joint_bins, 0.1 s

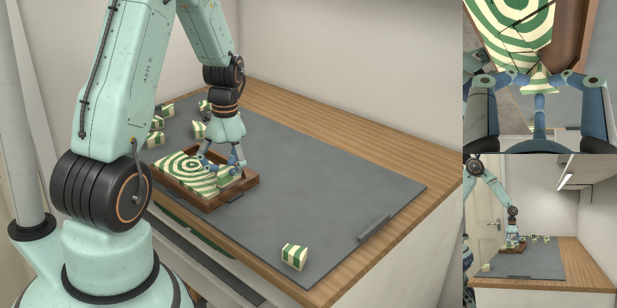R joints -20 22 121 -6 36 63, 367 129 956, -6 -5 -100, 79 -61 -1, 33, tips 0 -26 133, 20 12 133, -21 12 133. Torso joints 313. Base. Camera -275 -591 1592, 58 63 -52, 73 -69 -3

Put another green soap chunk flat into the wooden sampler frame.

128 129 128 128 127 128 33 128 128 128 128 128 128 128 128 128 128 128 128 128
